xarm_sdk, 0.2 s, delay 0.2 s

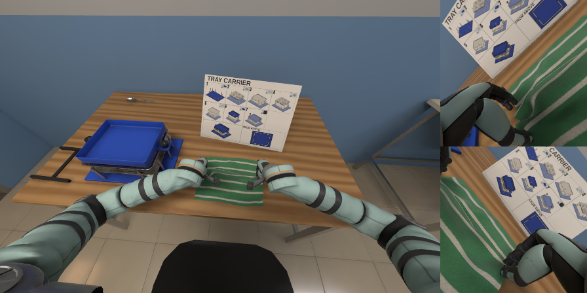R 429 -126 47, 4 0 -100, 100 4 4, 0, tips 13 26 104, 17 37 104, 5 37 105. L 432 99 30, 0 0 -100, -100 -3 0, 49, tips 13 -8 105, 18 -70 105, 3 -70 105. Base. Head 4 44. Camera 139 6 582, 62 5 -78, 7 -100 -1
right.set_servo_cartesian([429.0, -125.9, 47.0, 177.9, 0.2, 92.3])
right.set_gripper_position(0)
right.move_thumb(12.6, 25.6, 104.0)
right.move_index(17.3, 37.0, 103.7)
right.move_middle(5.4, 37.2, 105.1)
left.set_servo_cartesian([431.7, 99.5, 30.5, 179.9, -0.1, -88.1])
left.set_gripper_position(519)
left.move_thumb(12.6, -8.5, 104.6)
left.move_index(18.0, -70.5, 105.1)
left.move_middle(3.4, -70.1, 105.2)
base.move(0.0, 0.0, 0.0)
head.move(4.0, 44.1)

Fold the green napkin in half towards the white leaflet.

right.set_servo_cartesian([428.9, -125.9, 47.1, 177.9, 0.2, 92.3])
right.move_thumb(14.5, 43.0, 98.3)
right.move_index(15.9, 26.5, 98.3)
right.move_middle(4.1, 31.1, 101.5)
left.set_servo_cartesian([431.8, 99.1, 17.0, 180.0, -0.1, -88.0])
left.set_gripper_position(528)
left.move_thumb(12.7, -8.0, 104.6)
left.move_index(18.0, -70.8, 105.4)
left.move_middle(3.4, -70.4, 105.5)
head.move(3.9, 44.0)
